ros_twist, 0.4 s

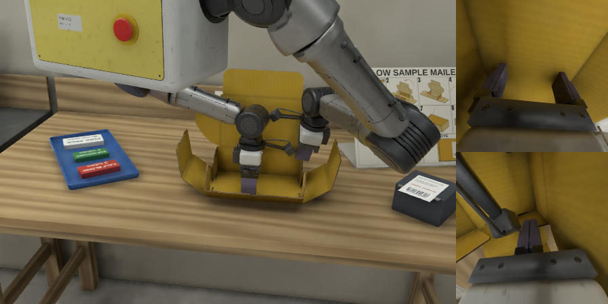R 469 -185 86, 19 24 -95, 91 32 26, 0. L 381 -73 16, 1 0 -100, -94 -34 -1, 83. Base. Camera -663 -529 608, 82 41 -41, 46 -89 2

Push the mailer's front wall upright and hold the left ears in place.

right_twist: {linear: {x: -0.001, y: 0.000, z: -0.001}, angular: {x: 0.00, y: 0.00, z: 0.00}}
right_gripper: {position: 0.005}
left_twist: {linear: {x: -0.074, y: 0.030, z: 0.206}, angular: {x: 0.10, y: -0.29, z: 0.03}}
left_gripper: {position: 0.075}
cmd_vel: {linear: {x: 0.000, y: 0.000}, angular: {z: 0.000}}
